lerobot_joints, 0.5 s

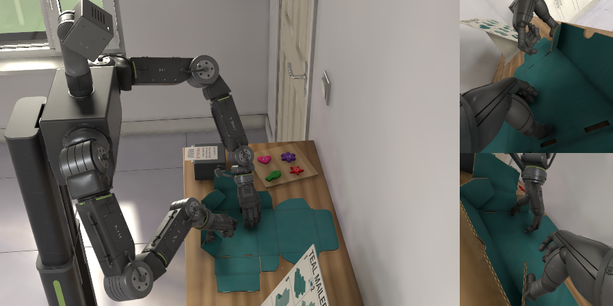R joints 17 37 -61 118 1 -61 49, 400 -66 48, 10 4 -99, 92 38 11, 30, tips 12 10 91, 13 68 91, 5 37 62, -8 34 55, -18 33 50. L joints 85 18 -142 80 3 11 79, 478 49 14, 0 0 -100, -17 98 0, 59, tips 13 -4 104, 18 -78 105, 3 -73 104, -10 -75 102, -23 -76 91. Torso joints 890. Base. Camera 363 -1424 1397, 4 80 -60, 100 -6 -2
{"right_j1.pos": 16.9, "right_j2.pos": 37.4, "right_j3.pos": -61.0, "right_j4.pos": 118.5, "right_j5.pos": 1.2, "right_j6.pos": -61.4, "right_j7.pos": 49.4, "right_grip.pos": 37, "right_thumb_x.pos": 12.2, "right_thumb_y.pos": 9.9, "right_thumb_z.pos": 90.7, "right_index_x.pos": 12.9, "right_index_y.pos": 68.4, "right_index_z.pos": 91.1, "right_middle_x.pos": 5.1, "right_middle_y.pos": 36.6, "right_middle_z.pos": 62.4, "right_ring_x.pos": -8.2, "right_ring_y.pos": 34.2, "right_ring_z.pos": 55.3, "right_little_x.pos": -17.7, "right_little_y.pos": 33.1, "right_little_z.pos": 50.2, "left_j1.pos": 85.3, "left_j2.pos": 17.7, "left_j3.pos": -142.4, "left_j4.pos": 79.8, "left_j5.pos": 2.7, "left_j6.pos": 11.4, "left_j7.pos": 78.5, "left_grip.pos": 74, "left_thumb_x.pos": 12.6, "left_thumb_y.pos": -3.6, "left_thumb_z.pos": 104.3, "left_index_x.pos": 18.2, "left_index_y.pos": -78.4, "left_index_z.pos": 105.3, "left_middle_x.pos": 3.4, "left_middle_y.pos": -72.8, "left_middle_z.pos": 104.3, "left_ring_x.pos": -10.0, "left_ring_y.pos": -74.7, "left_ring_z.pos": 102.3, "left_little_x.pos": -23.3, "left_little_y.pos": -75.6, "left_little_z.pos": 91.5, "t1.pos": 890.0, "forward.pos": 0.0, "left.pos": 0.0, "turn_left.pos": 0.0}

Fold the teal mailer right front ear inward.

{"right_j1.pos": 29.3, "right_j2.pos": 43.4, "right_j3.pos": -63.7, "right_j4.pos": 112.1, "right_j5.pos": 21.4, "right_j6.pos": -49.3, "right_j7.pos": 31.5, "right_grip.pos": 37, "right_thumb_x.pos": 13.9, "right_thumb_y.pos": 9.9, "right_thumb_z.pos": 90.7, "right_index_x.pos": 12.4, "right_index_y.pos": 68.4, "right_index_z.pos": 91.1, "right_middle_x.pos": 5.1, "right_middle_y.pos": 36.6, "right_middle_z.pos": 62.9, "right_ring_x.pos": -8.2, "right_ring_y.pos": 34.2, "right_ring_z.pos": 54.8, "right_little_x.pos": -17.5, "right_little_y.pos": 33.1, "right_little_z.pos": 50.3, "left_j1.pos": 83.0, "left_j2.pos": 17.6, "left_j3.pos": -141.9, "left_j4.pos": 77.4, "left_j5.pos": 2.4, "left_j6.pos": 12.1, "left_j7.pos": 77.8, "left_grip.pos": 55, "left_thumb_x.pos": 13.6, "left_thumb_y.pos": -17.1, "left_thumb_z.pos": 104.3, "left_index_x.pos": 17.4, "left_index_y.pos": -68.9, "left_index_z.pos": 106.0, "left_middle_x.pos": 3.5, "left_middle_y.pos": -70.2, "left_middle_z.pos": 105.3, "left_ring_x.pos": -10.0, "left_ring_y.pos": -75.1, "left_ring_z.pos": 102.1, "left_little_x.pos": -23.0, "left_little_y.pos": -75.7, "left_little_z.pos": 91.1, "t1.pos": 889.2, "forward.pos": -0.2, "left.pos": 0.1, "turn_left.pos": 0.0}
